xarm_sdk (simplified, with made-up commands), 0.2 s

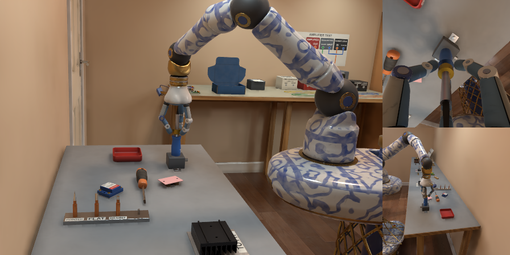R 489 -219 129, -1 0 -100, -96 -27 1, 32, tips 0 -24 146, 21 12 147, -21 12 147. Base. Camera 485 1044 458, -3 -97 -25, -100 2 5
arm.set_servo_cartesian([489.4, -218.9, 128.5, 179.4, 0.1, -74.6])
arm.set_gripper_position(194)
arm.move_thumb(0.0, -24.2, 146.4)
arm.move_index(21.2, 11.8, 147.0)
arm.move_middle(-20.6, 12.3, 146.7)
base.move(0.0, 0.0, 0.0)

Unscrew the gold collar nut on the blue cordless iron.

arm.set_servo_cartesian([489.7, -219.1, 128.0, 179.7, -0.6, -105.6])
arm.move_thumb(0.0, -24.3, 146.4)
arm.move_index(21.3, 11.8, 146.9)
arm.move_middle(-20.7, 12.5, 146.6)
base.move(-0.1, 0.0, 0.0)
